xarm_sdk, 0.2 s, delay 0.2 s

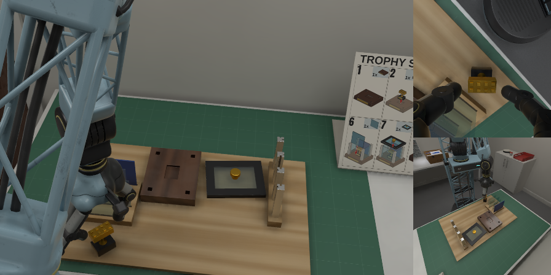R 468 79 104, -2 2 -100, -80 60 3, 60, tips 0 -43 176, 30 123 159, 0 40 178, -30 123 159. Camera -83 -277 963, 70 17 -70, 27 -96 3
arm.set_servo_cartesian([467.6, 79.4, 103.6, 178.2, 0.2, -127.2])
arm.set_gripper_position(334)
arm.move_thumb(0.0, -43.2, 175.9)
arm.move_index(30.3, 122.9, 158.7)
arm.move_middle(0.0, 39.9, 178.0)
arm.move_ring(-30.3, 122.9, 158.7)

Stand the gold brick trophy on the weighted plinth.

arm.set_servo_cartesian([467.6, 79.5, 93.0, 178.2, 0.2, -127.2])
arm.move_thumb(0.0, -43.3, 176.0)
arm.move_index(30.3, 125.6, 156.8)
arm.move_middle(0.0, 40.3, 178.0)
arm.move_ring(-30.3, 125.6, 156.8)
